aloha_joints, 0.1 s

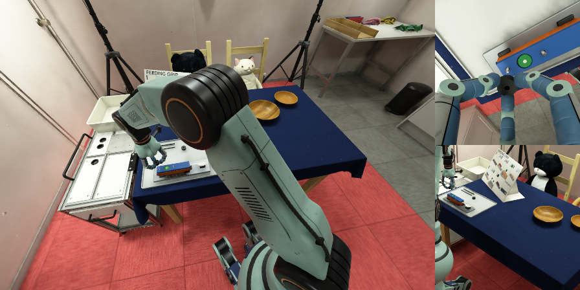R joints -24 32 84 -6 55 -167, 495 231 113, 0 0 -100, -97 -25 0, 20, tips 0 -18 146, 15 9 146, -16 9 146. Torso joints 164. Camera 47 174 678, 55 -31 -78, -48 -87 0
[-0.428, 0.551, 1.462, -0.099, 0.952, -2.921, 0.14, 0.000, -0.018, 0.146, 0.015, 0.009, 0.146, -0.016, 0.009, 0.146, 0.164]

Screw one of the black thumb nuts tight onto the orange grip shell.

[-0.426, 0.560, 1.470, -0.085, 0.933, -2.946, 0.04, 0.000, -0.009, 0.142, 0.002, 0.002, 0.139, -0.003, 0.002, 0.139, 0.164]
